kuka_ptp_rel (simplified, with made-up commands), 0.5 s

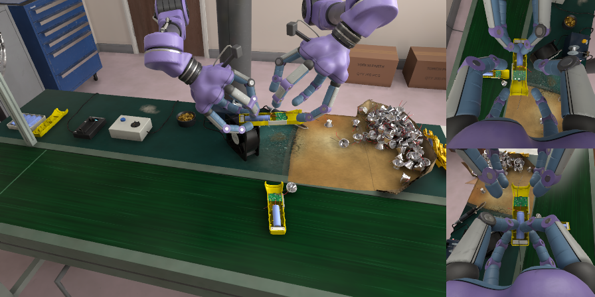R joints 50 -9 48 79 -113 94, 734 48 202, -3 74 -67, 68 -47 -55, 28, tips 0 -19 173, 11 0 169, 8 29 175, -31 -8 175. L joints 50 3 61 91 -138 108, 731 140 241, 0 -57 -82, -70 -58 40, 83, tips 0 51 179, 51 0 179, 0 -52 179, -51 0 179. Camera 1428 19 661, -77 -6 -63, -3 100 -5

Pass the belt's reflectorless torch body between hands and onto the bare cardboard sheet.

R: PTP_REL {A1 0.14, A2 -0.15, A3 -0.04, A4 0.23, A5 -0.47, A6 0.13}
R: GRIP(13.6)
L: PTP_REL {A1 -0.10, A2 -0.26, A3 -0.02, A4 -0.46, A5 0.33, A6 -0.20}
L: GRIP(83.0)
